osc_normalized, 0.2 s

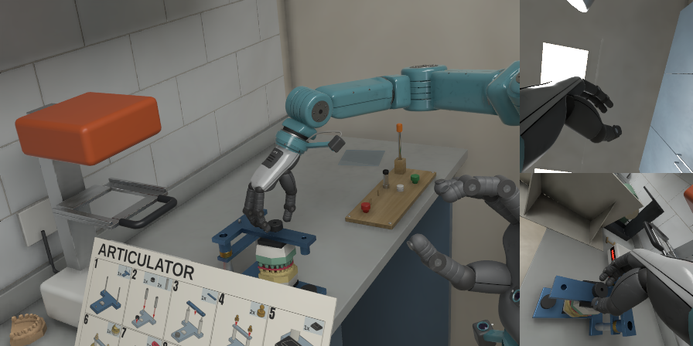R 495 -355 1072, -1 -1 -100, 92 40 -1, 33, tips 15 23 124, 24 71 125, 6 71 125. L 384 216 1344, 85 -7 52, 53 9 -84, 36, tips 15 -21 124, 24 -72 126, 6 -72 125. Base. Camera 548 677 1600, -3 -92 -38, -99 8 -11

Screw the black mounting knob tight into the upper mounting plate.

[-0.001, -0.004, -0.002, 0.013, 0.007, 0.575, 0.30, 0.000, 0.000, 0.000, 0.000, 0.000, 0.000, 0.000, 0.000, 0.000, 0.000, 0.000, 0.000, 0.000, 0.000, 0.000, 0.24, 0.000, 0.000, 0.000, 0.000, 0.000, 0.000, 0.000, 0.000, 0.000, 0.000, 0.000, 0.000]
